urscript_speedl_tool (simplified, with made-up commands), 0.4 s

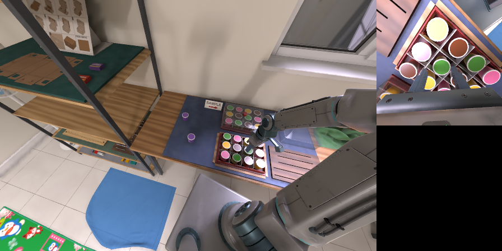R 347 622 310, 0 100 0, -88 1 -48, 53. Base. Camera 724, 0 81 59, 100 0 0

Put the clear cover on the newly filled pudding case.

speedl(in_tool([0.008, -0.192, -0.047, 0.00, -0.04, 0.60]), a=5)
rq_move(144)
set_base([0.000, 0.000, 0.000])
